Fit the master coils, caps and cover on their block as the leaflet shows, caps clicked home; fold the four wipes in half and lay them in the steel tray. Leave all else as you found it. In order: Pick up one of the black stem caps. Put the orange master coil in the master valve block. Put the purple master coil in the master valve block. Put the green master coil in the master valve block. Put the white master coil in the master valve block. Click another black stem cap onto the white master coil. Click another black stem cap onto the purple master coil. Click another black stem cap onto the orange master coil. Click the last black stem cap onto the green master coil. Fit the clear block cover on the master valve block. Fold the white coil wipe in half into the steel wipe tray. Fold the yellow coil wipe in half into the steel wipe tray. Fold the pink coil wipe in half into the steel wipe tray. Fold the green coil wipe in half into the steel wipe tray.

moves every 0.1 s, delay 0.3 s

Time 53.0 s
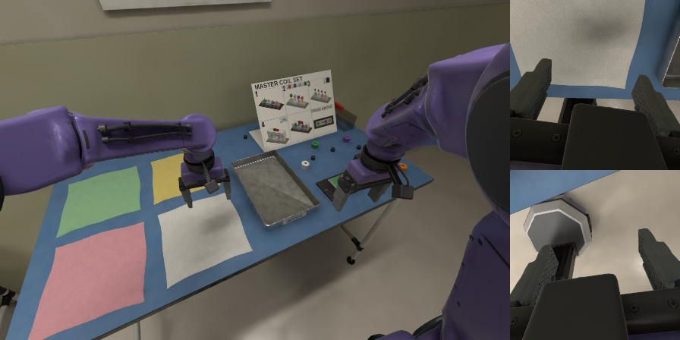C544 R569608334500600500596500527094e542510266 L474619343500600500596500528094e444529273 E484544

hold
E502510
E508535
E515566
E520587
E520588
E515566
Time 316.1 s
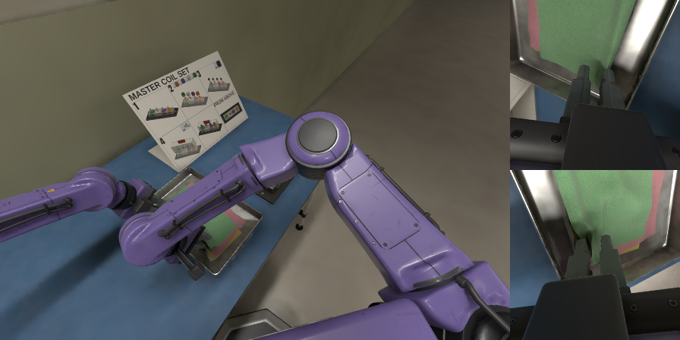C550 R471643307525591534553458574015e531561313 L434643333525591534447542426015e378564248 E488550

R498484500495500504509 L498484500495500504508
R499483503491500507500 L499484502490500507500
R499482505487500509509 L500482505487500509509
R501482507485500510500 L500481507485500511500
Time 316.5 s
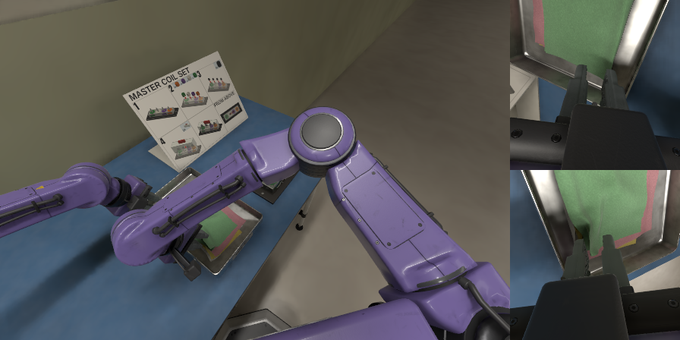C550 R470638306524591533553459574028e532558312 L433638332524591533447541426028e378562246 E488550

R501481508484500511509 L501480508485500511509
R501480509485500511500e535512514 L501480508485500511500
R500480508485500511504 L501480508485500511504
R500484507487500509500 L500483506487500509500
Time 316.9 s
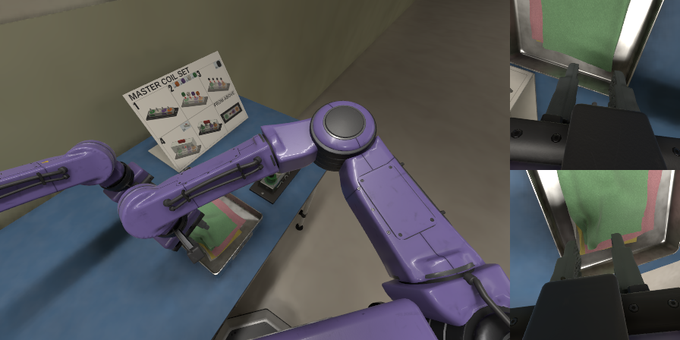C550 R470632307514597520556476579046e540558316 L433632333514597520444524421046e382556253 E488550

R500488505490500507500 L501487505490500507500
R500493503 L500492503
L500496501497500502500
hold
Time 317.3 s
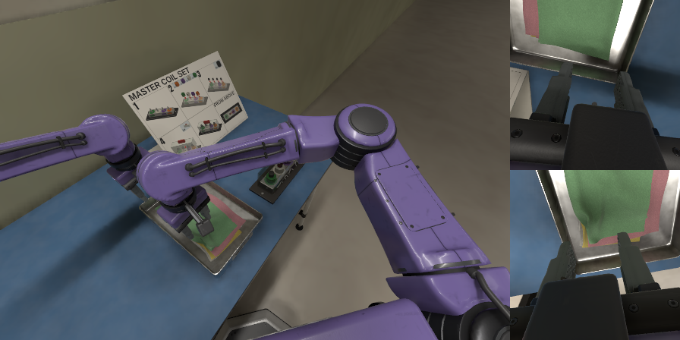C550 R470626310503600503558496581050e550562320 L433626336503600503442505419050e390549263 E488550

hold
hold
hold
hold
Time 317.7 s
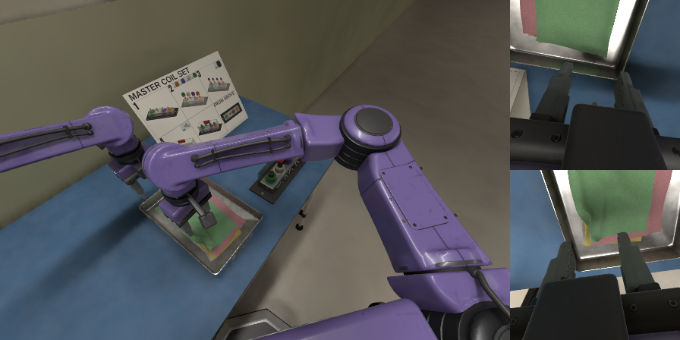C550 R470625310500600500558500581050e553563321 L433625336500600500442500419050e394547266 E488550

R506498502 L499499498
R513496504500500501504 L498497496500500500505
R523493509e525498503 L497494493e493501492
R532490512500500500503e533496502 L497492490500500500505
R537488514e537496501 L496490488
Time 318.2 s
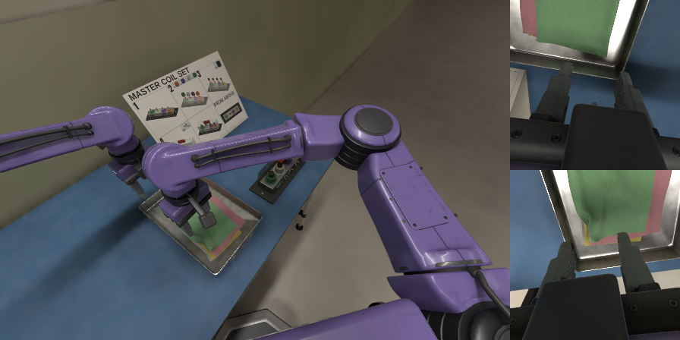C550 R470625310500600500558500581050e553563321 L433625336500600500442500419050e394547266 E488550

R539488515500500499503e540497500 L495490488500501500504
R539487515 L494490488
R540488515500500500503 L494490488
R540488516 L494490488
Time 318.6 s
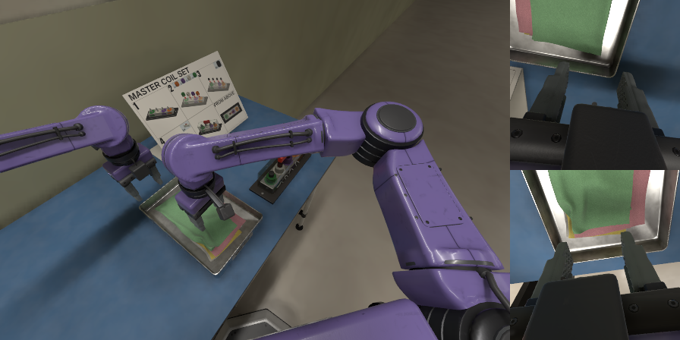C550 R479622314500600500558500581057e563562322 L432622333500600500442500419057e391547263 E488550

R541488516500500499503e539498492 L495490487500500500506
R540488515e538500491 L495490487
R540488515500500499503e538500489 L495490487
R540488515e536500488 L494490488
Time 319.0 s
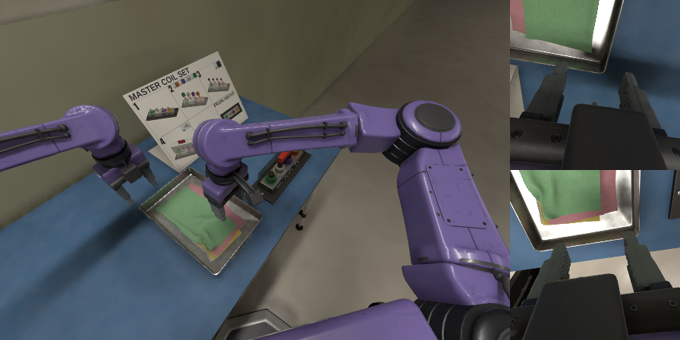C550 R492618319499600500558500581063e577561321 L430619330500600500441500419061e389546258 E488550

R540488516499500500503e535499486 L494490488500500500506
R540488515e534500485 L495490488
R539487515500500499503e533500484 L495490488500500501503
R539487515e530501484 L495490488
